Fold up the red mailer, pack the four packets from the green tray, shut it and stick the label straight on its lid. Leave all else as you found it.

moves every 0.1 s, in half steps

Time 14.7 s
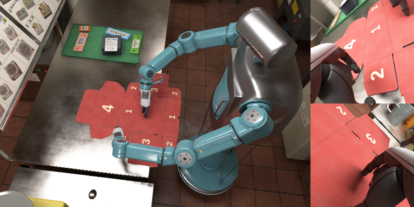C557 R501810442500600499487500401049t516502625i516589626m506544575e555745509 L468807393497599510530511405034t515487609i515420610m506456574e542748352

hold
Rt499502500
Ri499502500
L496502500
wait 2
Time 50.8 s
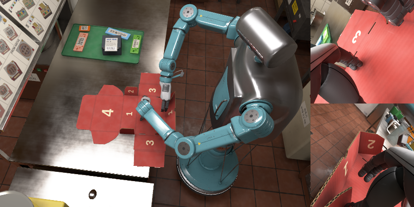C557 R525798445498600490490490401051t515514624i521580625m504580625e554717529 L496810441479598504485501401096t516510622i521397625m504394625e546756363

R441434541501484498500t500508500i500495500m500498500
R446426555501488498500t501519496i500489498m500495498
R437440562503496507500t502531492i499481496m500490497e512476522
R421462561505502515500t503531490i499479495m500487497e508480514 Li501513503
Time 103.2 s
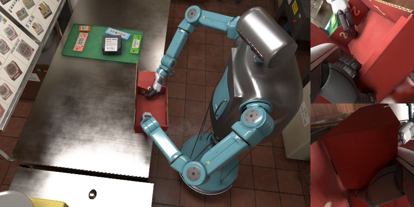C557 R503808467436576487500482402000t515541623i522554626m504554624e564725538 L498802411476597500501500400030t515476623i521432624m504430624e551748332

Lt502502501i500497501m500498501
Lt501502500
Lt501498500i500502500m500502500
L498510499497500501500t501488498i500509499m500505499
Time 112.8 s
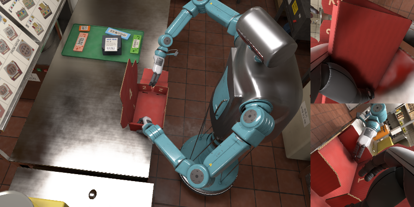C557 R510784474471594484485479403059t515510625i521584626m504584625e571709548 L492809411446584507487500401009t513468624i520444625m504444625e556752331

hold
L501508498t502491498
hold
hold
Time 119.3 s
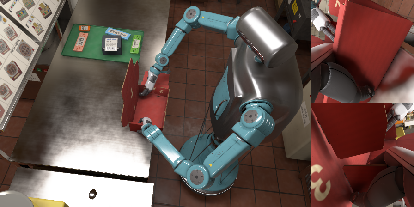C557 R495810472448585499486490401014t515532624i521560625m505563625e561725536 L492807410448585507485499401006t516464624i521444624m504444624e555750330

Rm499499500 Li500504499
Rt503498500i502507502m498499500 L500500500500502496500t500479492i499509497m500506497
L497500501500502486500t502469485i499516493m500509495
Rt503498501i502508503 L497500501501502479500m501510495
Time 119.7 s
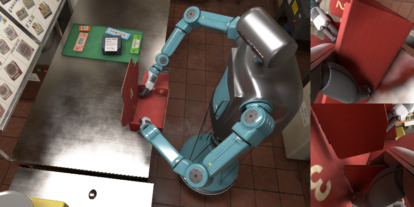C557 R495810472447585499486490401015t515532624i521561625m505564625e561725536 L492807409454588507484500401004t515463624i521444624m504444624e554750331

Rt501501500i501503501m499499500 L496500500503500481500t502469485i499517492m501511495
Rt501506499i500498500m500498499 L496502500506500483500
Rt501511497i500495498m500496498 L495502497512500484500
Rt501509498i500496499m500496499 L495502497516502486500
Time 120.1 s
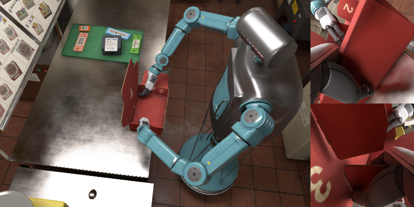C557 R495810472447585499486490401008t516538623i521559624m504561624e561725535 L492808409465593513484508402004t515462624i519444624m504443624e553749332

Rt501505499 L493500496516502486500
Rt500501500i500498500m500500501 L493500496516500486500
Rt500499500i500499500 L495500497516500486500
Rt500498500 L498500496514500490500
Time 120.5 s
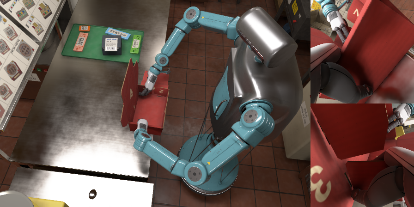C557 R495810472448585499486490402007t516538623i520560624m504560624e561726535 L492808409473593524485521403004t514461623i519444625m504442624e553751334

Rt500498501i501500501 L497500498
Rt500497501i501501501m500501501 L498500499502500497500
Rt500496501 L498500499
hold
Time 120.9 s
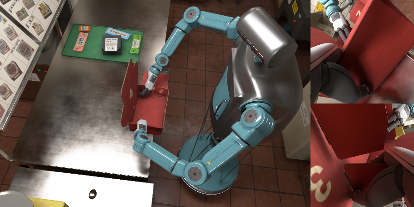C557 R495810472447585499486490402009t515536623i520560624m505560625e561725535 L492808409475593526485523404004t514461623i519443625m504442625e553752334

Ri501502501
hold
Rt500498501m500502501
Rt500498501 L498500499499500502500t503474488i501517493m501512494
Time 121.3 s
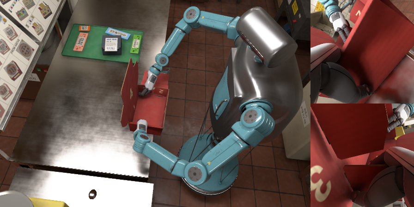C557 R495810472447585499486490402011t515535624i521560625m505560625e561725535 L491808409474593526485523404004t514461623i519443625m504442625e553752334

L500500500489498510500t503480492i501513495m501510496e498486485
L503498502480498520500t502483494i500510496m500509496
Rm499501500 L504496505476498527500t500486495i498508497m500508497
L507498504476498530500t500488496i499507497
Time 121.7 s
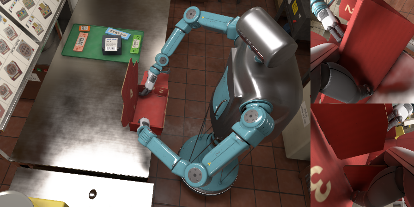C557 R495810472447585499486490402011t515534624i521560625m504561625e561725536 L492807409460591512484506401005t515462624i521443625m504442625e553749331

L503502502486498529500t500489496m500507497
L503510499497498524500t499490496i500506498
L501516498500500514500m500506497
R498516506 L500518500t498490496i499505498
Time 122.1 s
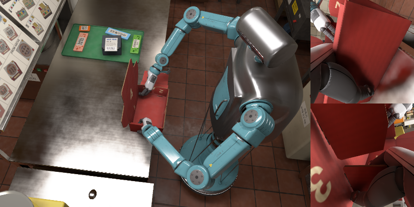C557 R495810472447585499486490402011t514534624i521560625m504561625e561725535 L492808409448585509485501401005t516463624i522443625m504443625e555749329

R503506507 L499518497t498490497
R507492504501504498500t501498500 L499518497t498490497i499503499m500505498
R513472501499504497500 Lm500504498
R520450498496502495500t500498500m500501500 Lt501489497i500505499m500502500
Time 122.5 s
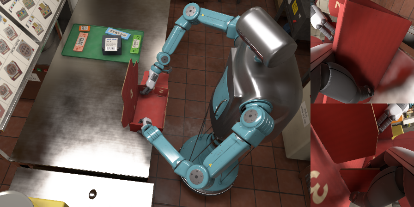C557 R497806473449586500484490402014t515533624i521562625m504562625e560720536 L492808410449585509485501401005t515464624i521444625m504444624e555749329

R527432498492500490500
R536418499487498483500 Lt501490497i500505498m500503499
R552410500481494471500
R562414504479492463500
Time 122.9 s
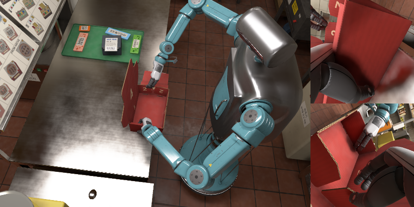C557 R507788472463592489484482403016t515531624i521562625m504563625e565708543 L492808410449585509485501401005t516464624i521444625m504444625e555749329

R542444505487494473500
R515478502
hold
R497502501498500499500
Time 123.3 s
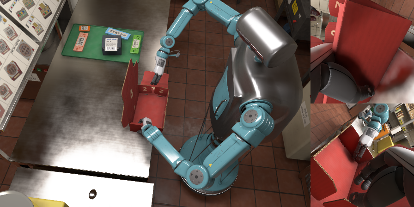C557 R512784473471594485484480403016t515531624i521562625m504563625e570705547 L492808410449585509485501401005t516464624i521444625m504444625e555749329

R497502501
hold
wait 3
R496502500
hold
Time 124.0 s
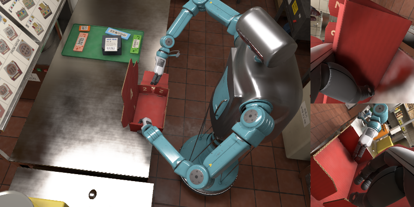C557 R511784473471594484484479404016t515531624i521562625m504563625e570706547 L492808410449585509485501401005t516464624i521444625m504444625e555749329

hold
hold
L500520496t499492497i500504499
L499524494t499493497i500503499m500502499
L499526494t499494498i500502499
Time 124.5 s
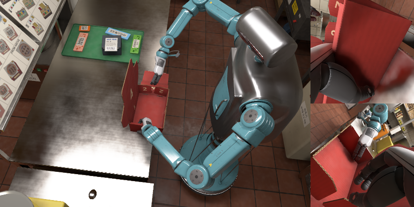C557 R511784473471594484484479404016t515531624i521562625m504563625e570706547 L492808410449585509485501401006t516464624i521444625m504444625e555749329

L500530493t500494498m500501499
L500532493m500501500
L498538492
L500550488i499502500
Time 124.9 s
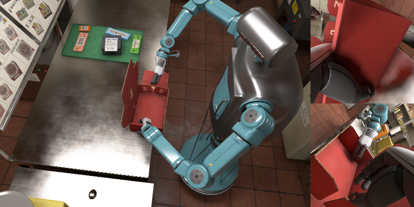C557 R512784473471594484484479404016t515531624i521562625m504563625e570706547 L492809410449585509485501401006t516464624i521444624m504443625e555750329

L500562486t500495499
L500564486
L494504498501500498500i500501500
hold
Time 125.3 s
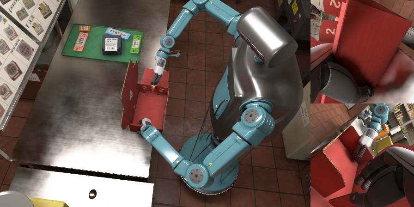C557 R511784473471594484484479404016t515531624i521562625m504563625e570706547 L491809409452587508486502401007t515465624i520443625m504443625e554749330

hold
hold
hold
L502506501t501496499m500501499
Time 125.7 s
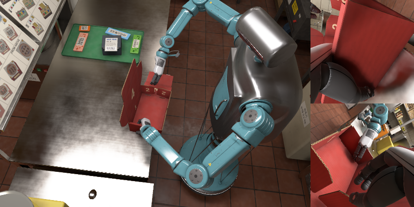C557 R511784473471594484484479404016t515531624i521562625m504563625e570706547 L491809409450586509486502401007t515465624i521444625m504443625e555750330

Lt500499500i500501500m500501500
Lt500501500i500499500m500499500
Lt500502500i500498500m500498500
Lt500502500i500497500m500497500
Lt500502500i500497500m500497500
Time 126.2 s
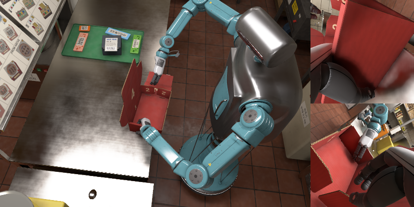C557 R511784473471594484484479404016t515531624i521562625m504563625e570706547 L491809409450586509486503401011t515467625i521442625m504441625e555750330

Lt500504500i500496500m500496500
Lt500503500
Lt501501500i500497501
L503506499499500502500
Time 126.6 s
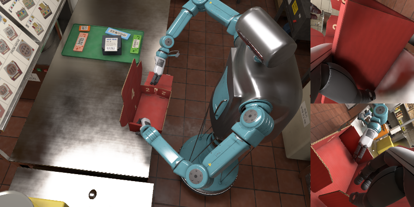C557 R511784473471594484484479404016t515531624i521562625m504563625e570706547 L491809409450586510486503401018t514470625i521438625m504437625e555750330

Li500499500
hold
L503504499501502503500
L501500498500506504500
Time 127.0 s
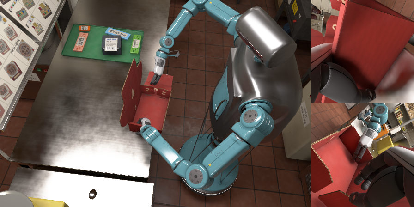C557 R511784473471594484484479404016t515531624i521562625m504563625e570706547 L491809409449586510485502401018t515470625i521437625m504437625e555750330

L502498497498510506500i500499500
L502494497497512508500
L503494499498510506500
L500496500
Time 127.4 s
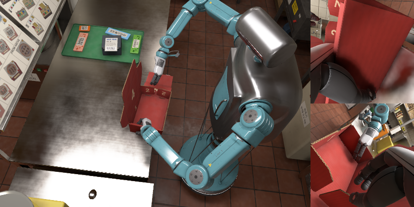C557 R511784473471594484484479404016t515531624i521562625m504563625e570706547 L491808409447584512478500402018t515470625i521437625m504437625e555749329

L500498500499502502500
hold
hold
R525514483508506503500 L501500498t500497500i500501500m500502500
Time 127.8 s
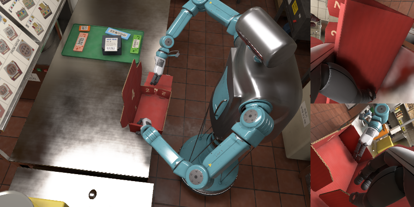C557 R511784472471594485483480404016t515531624i521562625m504563625e570706547 L491807409447584512478499403018t515470625i521437625m504437625e555748329

R548524466513510506500 Lt500494500i500504500m500505500
R547522471513508506500e453432447 L502500497502500501500
R535524482511508505500e470472465 L502500497t500500499i500504500m500505500
R526528488510506504500e481500481 L503498499i500504500m500506500
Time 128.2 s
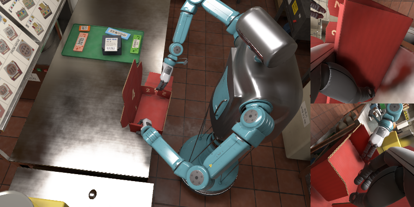C557 R520789467466594496478487403016t515531624i521562625m504563625e562695538 L491807408446583512478500403010t515466625i521441625m504442626e555748328

R519540493508504503500 L503500499499500502500i500504501
R510552495 L502500497501500503500i500505500m500506499
R502560497 Li500506500m500500499
R500558500499500502500 Lt500498500i500503499m501502499
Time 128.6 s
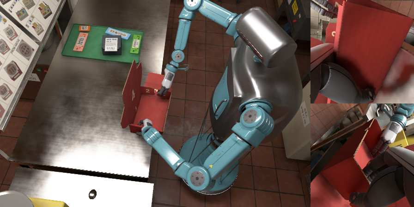C557 R522800466465594498477490403016t515531624i521562625m504563625e559702536 L492807408445583512478500403009t515469624i521446626m504446625e556748327

R500538500 Lt501491498i500505498m501503499
Lt501485496i500507496m501506498
Lt501484495i499508496
Lt501484495i499509496m500506497
Lt501485495i499509497
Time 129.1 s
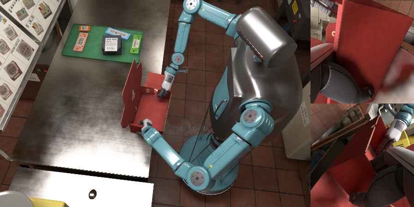C557 R522804466465593498477489403016t515531624i521562625m504563625e559707536 L492807408445583512478500403005t515466624i521447625m504447625e556748327

hold
hold
R502498501 L500498500
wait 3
Rt500505500i500495500m500496500
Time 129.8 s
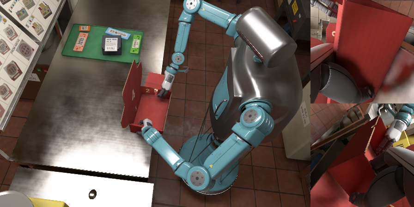C557 R522803467465593498477489403016t515531624i521562625m504563625e559707536 L492807408445583512478500403005t515466624i521447625m504447625e556748327

hold
Ri500494500m500496500
Rt500504500i500494500m500495500
Rt500504500i500494500
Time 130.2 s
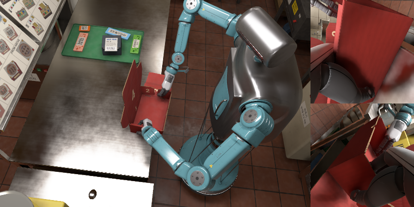C557 R522803467465593498477489403006t515536624i522556626m504558625e559707536 L492807408445583512478500403005t515466624i521447625m504447625e556748327

Rt500504500i500494499m500495500
Rt500502500i500498499m500495500
Rt500499500m500495500
Rt501506498i499494498m500500499
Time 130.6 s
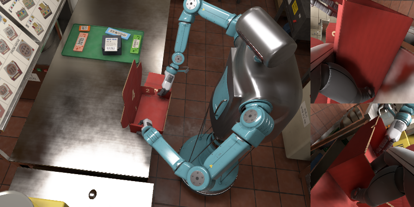C557 R522803466465593498477489403001t515537625i522553626m504552625e559707536 L492807408445583512478500403005t515466624i521447625m504447625e556748327

Rt501512496i499490497m501499498
Rt502517494i498488496m501499498
Rm501497498
Ri498488495
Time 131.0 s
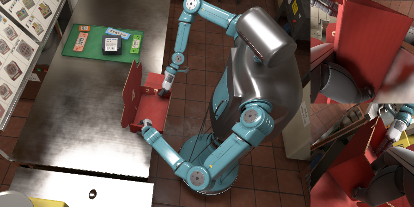C557 R522803466465593498477489403000t515539624i520552626m505553624e559707536 L492807408445583512478500403005t515466624i521447625m504447625e556748327

hold
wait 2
R496500500502498501500 L501500498500498500500
R488500500502496501500 L499500497500496500500
R481500500500492500500 L499500494499492497500
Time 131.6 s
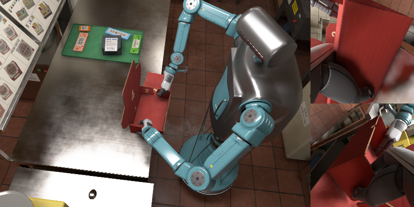C557 R520803466464593498479490403000t515539624i520552626m505553624e558706536 L492807408445583511480500402005t515466624i521447625m504447625e556748327

R479500499500492500500 L497500493499490497500
R480500502500492500500 L496500495499490497500
R479502499500490500500 L496500495501492498500i500508497m500507497
R484502499501492498500 L498502496500494500500
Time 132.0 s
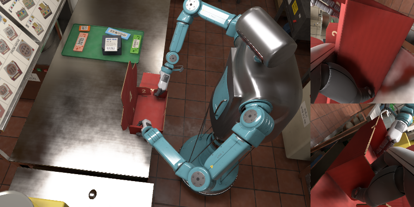C557 R516804466465593495485490402000t515539624i520552626m505553624e559709536 L491807406446584508486500401005t515466624i521447625m504447625e556749327

R490504501500496496500 L499506497500496500500
R493506500500498493500 L501508498
R494508501498500492500 L501512498
R496510502498500492500 L499516497
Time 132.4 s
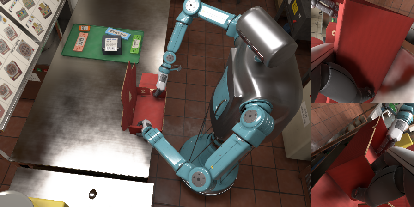C557 R515804466470595494486490402000t515539624i520552626m505553624e558710535 L491807406445583507487500401004t515466624i522447625m503447625e557749327

R496510502500500493500 L499518497
R496510502500500493500 L500520496
hold
hold
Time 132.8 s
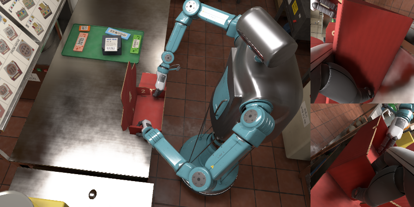C557 R515805466473596494485490402000t515539624i520552626m505553624e558711535 L491808406445583508487501401004t514466624i522447625m503447625e557749327

hold
R500504500t501509498i500494498m500499500
R501504498500498500500t500501500i500499500m500499500
R499502497501498503500t500499500i500501500m500501500
Rt500498500i500501500m500502500
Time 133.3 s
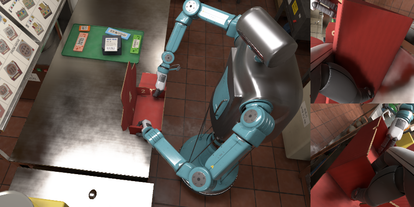C557 R515805466472596494486490401001t514538625i520553626m505554625e558711535 L491808406445583507487501401004t514466624i522447625m503447625e557749327

R500502500t500498499i500502499m500503499
R496500500501498503500t500498500i500503500m500503500
R475498503501500510500t501494499i500511500m500505500
R452496505503502518500t501495500i500508500
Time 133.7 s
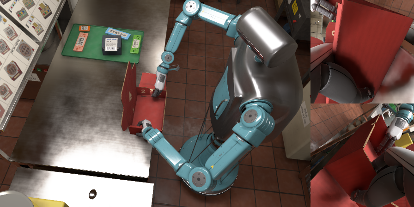C557 R512805467467594495487490401010t515534624i520559626m505558624e558712535 L491808406445583507487501401004t514466624i522447625m503447625e557749327

R444496507502502523500t501497500i500505500m500504501
R447498504503502521500i501500500 Lt503485496
R465500504503502514500
Rm499501500
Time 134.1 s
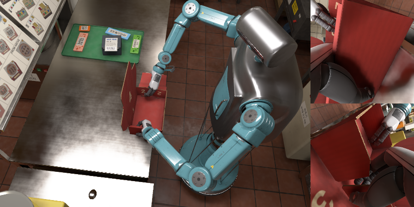C557 R502804468456590497487490401014t515532624i521561626m505561625e558714534 L491808406445583507487501401004t514466624i522447625m503447625e557749327

hold
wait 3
R497502498
Lt504485495m501507496
hold
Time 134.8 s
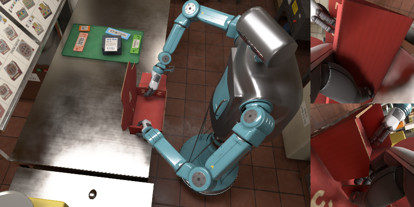C557 R502804467455589497487490401014t515532624i521561626m504562625e558714534 L491808406445583507487500401004t515466624i522447625m504447625e557749327

hold
Rt500504500i500494499m500496500 L500520496
L502522494
Rt500504500i500494500m500495500 L503524492
Rt500504500i500496500m500495500 L503526492498498496500
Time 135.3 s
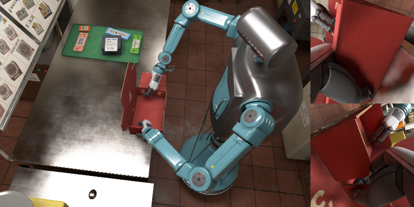C557 R502804467455589497487490401005t515536624i521556625m504557625e558714534 L491808406445583508488501401004t515466624i522447625m504447625e557749327

Rt500504500i500496500m500495500 L504526490t502485495i499509496m501506498
R497502498t500504500i500495500m500495500 L504528490
R497504498499500497500t500500499i500498500m501500500 L504530490
R498508499498500492500t500506498i499497498m501499499 L504530490
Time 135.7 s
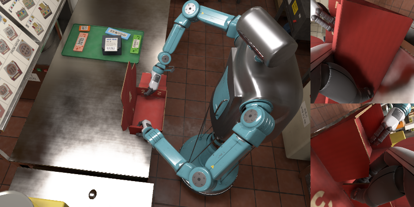C557 R502804467457590497487490401001t515537624i521552626m504554626e558715534 L491808406445583507488501401004t514466624i522447625m504447625e557749327

R500512500499500490500t501512496i499494497m501497498 L504532490
R500512500499500490500t502516495i499492496m500495498 L503534488
Rt503514495m500495498 L502546485
Ri499490496m500494497 L504558483
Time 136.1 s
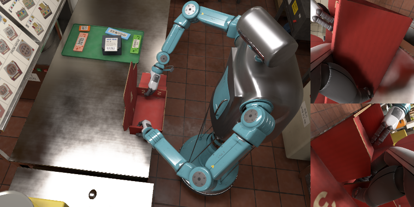C557 R503805468461592496486490401000t515540624i521552625m504554625e557716534 L491808406445583507489501401004t513466623i522447625m504447625e557750327

L504558483
R494502498 L494504498500500500500
R494502498
hold
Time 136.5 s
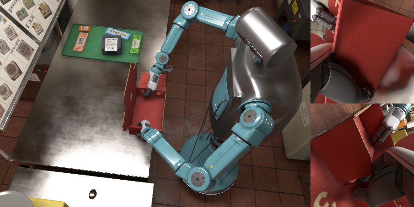C557 R502805467461592496487490401000t515540624i521552625m504554625e557716534 L490808406446584507490501401005t513466624i522447625m504447626e557750327

L503506499
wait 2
Lt502487496i499507497m500505497
Lt501495499i499503499m500502499
Lt500501500i500499500m500499500
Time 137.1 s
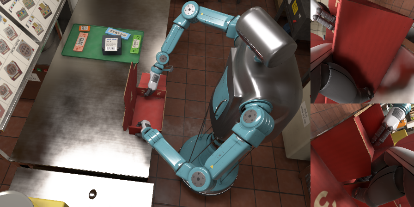C557 R502805467461592496487490401000t515540624i521552625m504554625e557716534 L490808406446584507489501401006t513467624i522447625m504446626e557750327

Lt500501500m500499500
Lt500502500i500498500m500498500
L501506498500500500500t500502500i500498500m500498500
Lt501504500i500495500m500495500
Lt501508500i500489500m500488500
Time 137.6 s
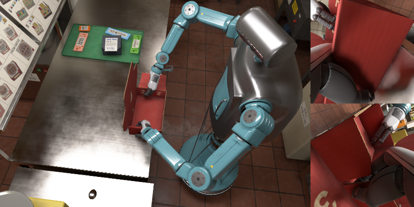C557 R502805467461592496487490401000t515540624i521552625m504554625e557716534 L490809406446584507490501401014t513471624i522443625m504442626e557750327

Lt502506500i500489500
Lt501502500
Li499496500
hold
hold
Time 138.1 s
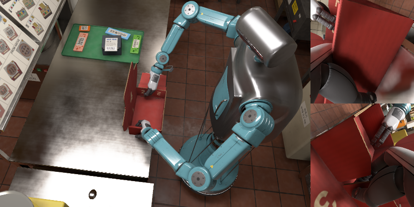C557 R502805467461592496487490401000t515540624i521552625m504554625e557716534 L490809406446584507490501401027t515474624i521433625m504432626e557750327

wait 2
L503500499500502500500
L504494498499504497500
L505490496499504497500
L502488497498502496500
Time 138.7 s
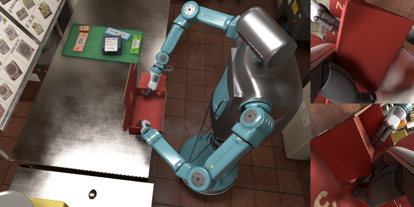C557 R502805467461592496487490401000t515539624i521552625m504554625e557716534 L491807405448585507488501401027t515474624i521433625m504432626e557749327

L501490498
hold
hold
hold
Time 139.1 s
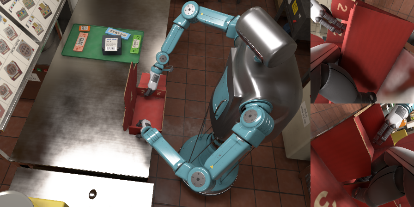C557 R502805467461592496487490401000t515539624i521552625m504554625e557716534 L491806405449586506488500401027t515474624i521433625m504432626e556748326

R500500500t502508497i500494498m500497499 L499488502502500497500t501505500i500495500m500495499
Rt500501500i500499500m500499500 L499470502502500489500t501510500i500489500m500489499
R500498500t500499500i500501500m500501500 L500434504502500475500t500511501i500489501m500489500
R500490500497500501500t500499500i500502500m500502500 L502408511499502464500
